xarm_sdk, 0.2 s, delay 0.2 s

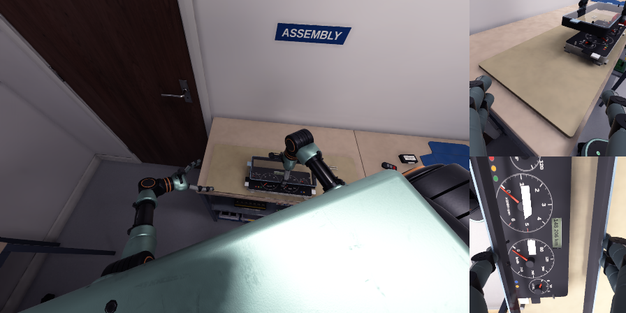R 367 -347 96, 0 0 -100, 89 -45 1, 114, tips 0 -65 146, 12 65 147, -12 65 147. L 477 -5 78, 15 -89 -42, -99 -16 0, 126, tips 0 75 145, 12 -74 147, -12 -74 147. Base. Head -20 60. Camera 115 -24 828, 47 -17 -87, -34 -94 0
right.set_servo_cartesian([366.9, -347.3, 96.4, 179.7, 0.1, 63.0])
right.set_gripper_position(765)
right.move_thumb(0.0, -65.4, 146.5)
right.move_index(11.5, 65.2, 147.3)
right.move_middle(-11.5, 65.3, 147.2)
left.set_servo_cartesian([477.5, -5.2, 78.3, -179.7, -64.9, -81.0])
left.set_gripper_position(850)
left.move_thumb(0.0, 74.9, 145.2)
left.move_index(11.5, -74.1, 146.5)
left.move_middle(-11.5, -74.1, 146.5)
base.move(0.0, 0.0, 0.0)
head.move(-20.1, 59.9)

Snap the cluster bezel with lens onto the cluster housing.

right.set_servo_cartesian([345.8, -335.3, 82.9, 180.0, 0.1, 63.0])
right.set_gripper_position(664)
right.move_thumb(0.0, -30.0, 147.8)
right.move_index(11.5, 35.6, 149.5)
right.move_middle(-11.5, 35.6, 149.5)
left.set_servo_cartesian([477.8, -5.2, 78.1, -179.7, -64.9, -81.0])
left.move_thumb(0.0, 75.2, 145.1)
base.move(0.3, 0.0, 0.0)
head.move(-20.0, 59.9)
